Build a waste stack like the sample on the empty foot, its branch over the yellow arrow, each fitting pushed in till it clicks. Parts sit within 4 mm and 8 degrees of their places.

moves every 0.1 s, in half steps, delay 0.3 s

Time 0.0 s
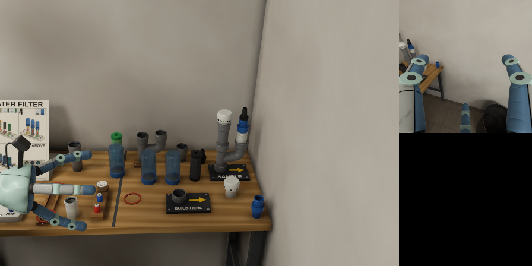C530 R448615398594521527518538409142t500418647i571541647m429541647e348543430

hold
R496500500 B500499501
R490500501 B501496502
R486500500500502500500 B502493504
R482500498 B503490506
R478500499500502500500 B503488507
R476502501500504500500 B503488507
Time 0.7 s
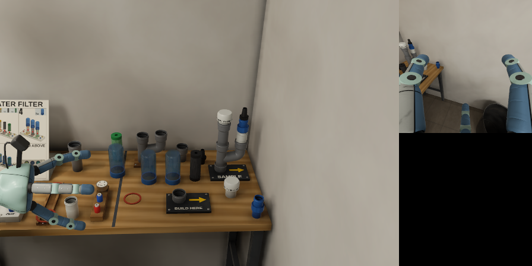C530 R447615398594521527518538409142t500418647i571541647m429541647e348543430

R476500501 B503489506
R478498501500502500500 B503490505
R486500500 B502493504
R494500501
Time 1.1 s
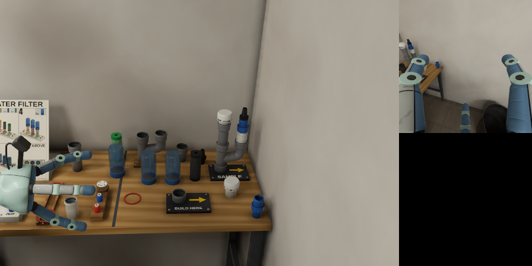C530 R448616398594521527517538409142t500418647i571541647m429541647e350543430

hold
hold
hold
hold
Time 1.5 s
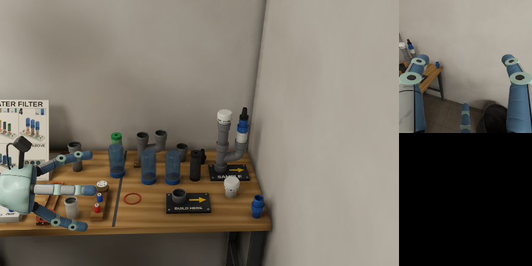C530 R448615398594521527518538409142t500418647i571541647m429541647e351543431

hold
hold
R500488500500496502500t500502500i498499500m502499500
R500472500501490506500t500512500i490494500m510494500
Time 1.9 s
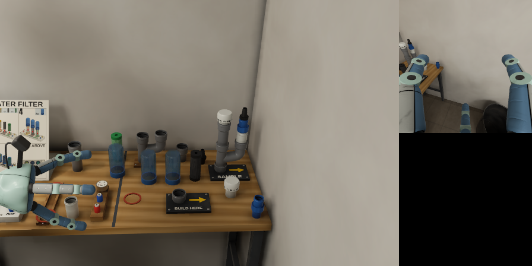C530 R448615398594521527518538409142t500418647i571541647m429541647e351543431

R502454498501484510500i490494500m510494500
R502440498501478512500t500510499i491495499m509495499
R502428500500474514500t500507499i491495499m509495499
R502420500500470516500t500506500i490495500m510495500
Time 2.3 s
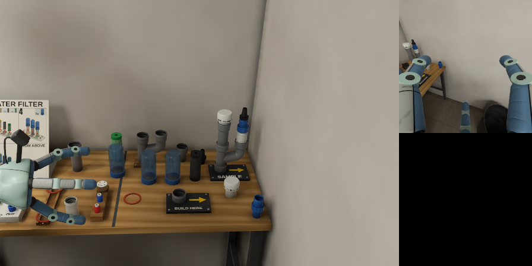C530 R448611398592524532521539410134t500425647i565537647m435537647e350543432

R500418502500468518500t500506500i489494500m511494500
R499422506498470518500t500506500i489494500m511494500
R496426515498470518500t500507500i490494500m510494500
R493430523496468519500t500508500i490494500m510494500
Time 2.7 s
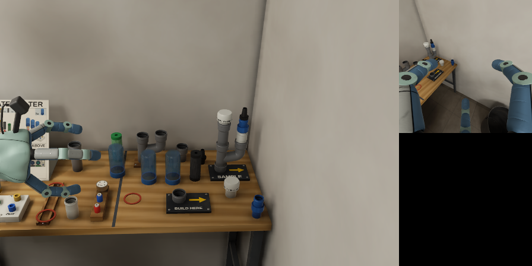C530 R448595398580534549534542416110t500435646i553531647m447531647e349543433

R490436530494468519500t500508500i496497500m504497500
R486444534494470519500t500509500i496497500m504497500
R481452545492470519500t500509500i497498500m504498500
R478456553490470517500t500510500
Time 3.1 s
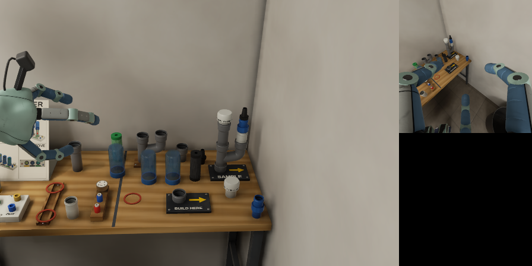C530 R446580402561547564546545423086t500444646i541524647m459524647e352543429

R474464564488472518500t500510499i485492497m515492497
R471472570486472518500t500504500i499499500m501499500
R466482581484472516500
R463490587484472516500
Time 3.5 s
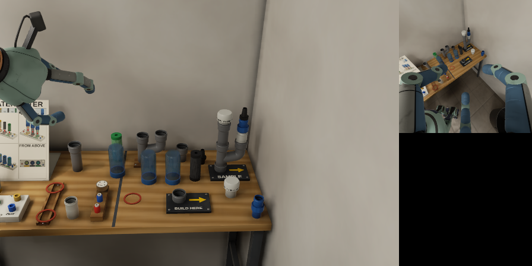C530 R441570412538559571555547431072t500455646i538522647m463522647e355543427

R459496592482474516500
R458500596480476515500i501501500
R458502598479476513500m499501500
R458504598479476513500
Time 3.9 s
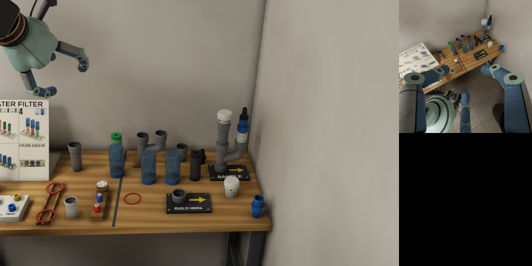C530 R432567430516572568562546437068t500458646i537521647m464521647e352543431

R462504600481478510500
R464502601481480508500
R467502603480480504500
R471504604482482500500
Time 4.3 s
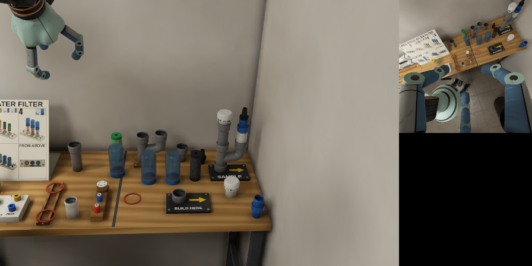C530 R422568451497583556568542441070t500457646i537521647m463521647e345543434

R475504604484484498500
R477504606483484496500
R481504609485486492500
R483504609485488490500
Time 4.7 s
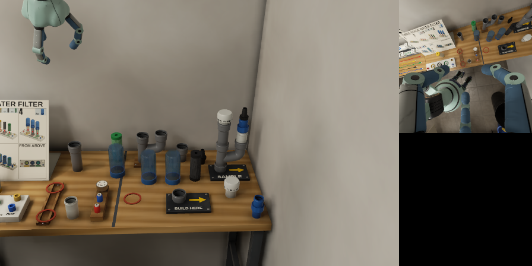C530 R415569473488590541576535445070t500457646i537521647m463521647e343543431

R486506611484488486500
R488506612486488484500
R490506610488490483500
R491506608488490481500
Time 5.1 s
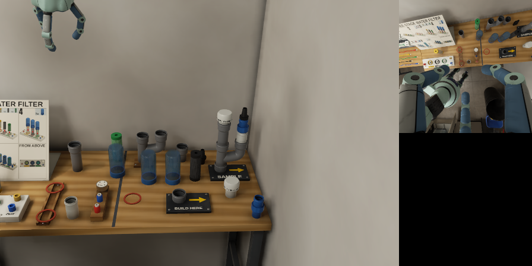C530 R411569496491596527583522449070t500457646i537521647m463521647e350543432

R491506608488488481500
R491506608488490481500
R489512608487490479500
R491520604487488477500
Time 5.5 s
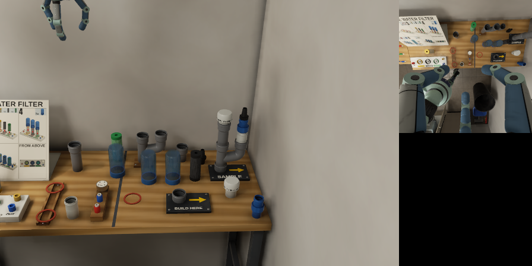C530 R409570519503599516589505455070t500457646i537521647m463521647e360547445

R490534600489488475500
R492548594493490473500
R492564582496490470500
R492578567500488468500
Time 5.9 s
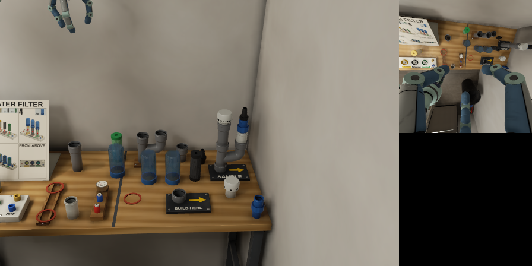C530 R407573542518598507592486463070t500457646i537521647m463522647e366557469

R494590547506488467500
R496596529508490469500
R496590513511492474500
R497576504510494481500
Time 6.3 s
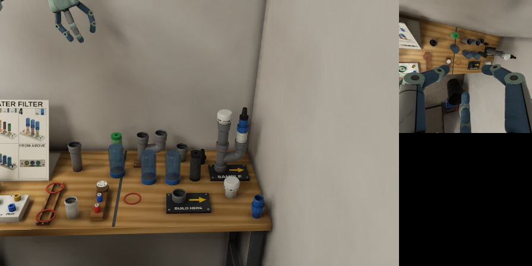C530 R406588559539592507589464470070t500457646i537521647m463522647e361562478

R500558498508494487500
R500540496505496491500
R500518496
hold
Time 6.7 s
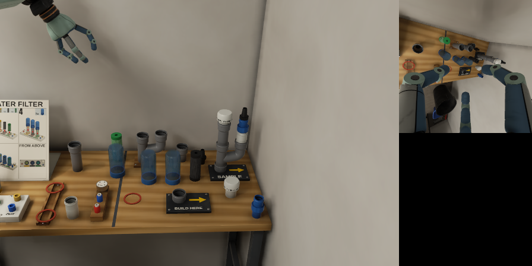C530 R406606563555582515582450472070t500457646i537521647m463522647e356555469

hold
hold
R500500500 B501498501
B501495503
B502492505
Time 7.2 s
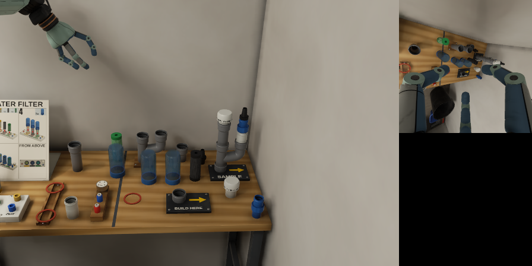C530 R406609563557581517581449473070t500457646i537521647m463522647e356554467

B504488507
B505484509
B506481510
B507479512
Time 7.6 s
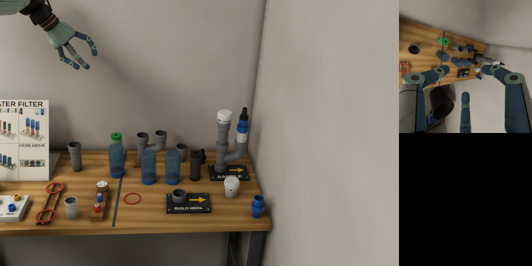C530 R407609562556581517582449473070t500457646i537521647m463522647e357554466

B508476514
B508473516
B509470517
R502500500502500500500 B510469518
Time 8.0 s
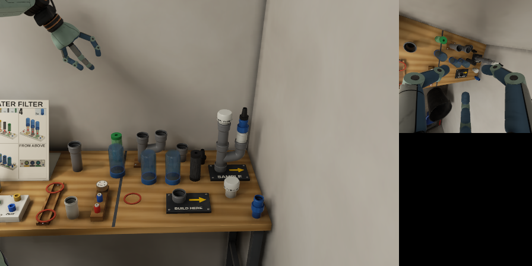C530 R411609561556581519582449476070t500457646i537521647m463522647e364554464

B511467519
B511465520
B511463521
B512463521
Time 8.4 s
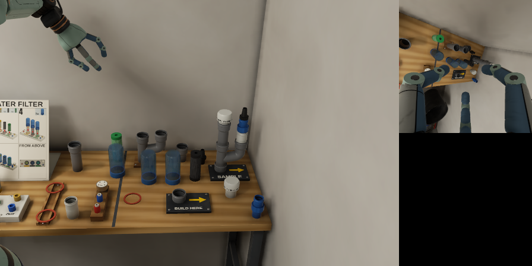C530 R416609559555580523584449480070t500457646i537521647m463522647e374554460

B512462522
B512462522
B512462522
B513461522
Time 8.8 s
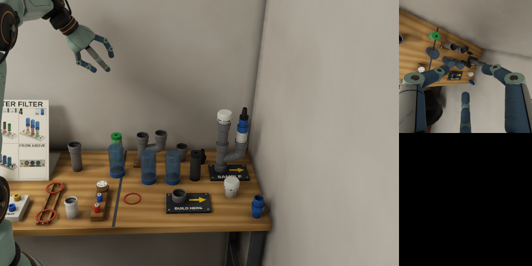C530 R423609558553580526585449486070t500457646i537521647m463522647e388554456

B512463521
R500500500 B512463521
B511465521
B511466520
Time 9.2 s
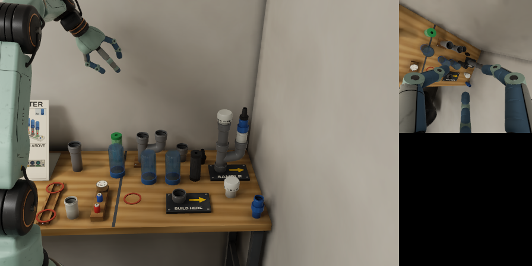C530 R431609557551580530585449491070t500457646i537521647m463522647e402554452

B510468518
B509470517
B509472516
B508476514
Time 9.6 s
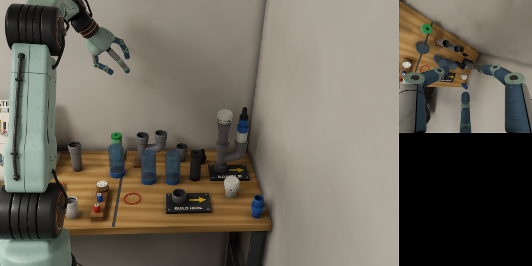C530 R439609556549580533586449497070t500457646i537521647m463522647e416554450

B507478513
B506481511
B505484509
B504488507
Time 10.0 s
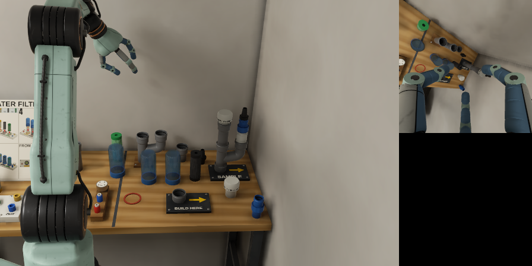C530 R444609556548580535586449501070t500457646i537521647m463522647e427554449

B502491505
B501494503
hold
hold
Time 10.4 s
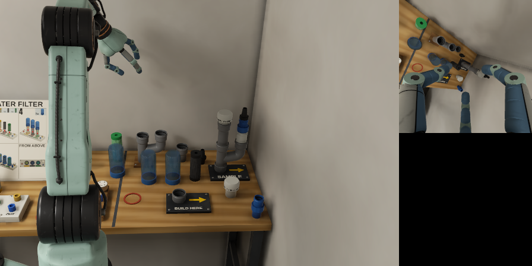C530 R447609556547580537586449503070t500457646i537521647m463522647e433554448

hold
hold
R502508500
R500520498e500520500
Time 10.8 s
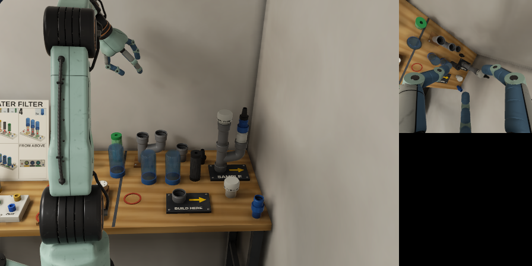C530 R447609556547580537586449503070t500457646i537521647m463522647e435554448

R500532498e500538500
R498540496e500554500
R500536496500500500500e500552500
R500548502e500550500
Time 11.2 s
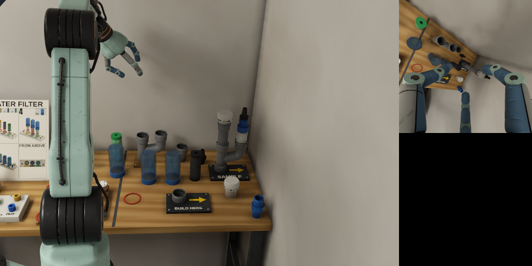C530 R447613556546581536586449503070t500457646i537521647m463522647e435555448

R502550504e500546500
R500540502e500544500
R500538500e500544500
R500536500e500542500
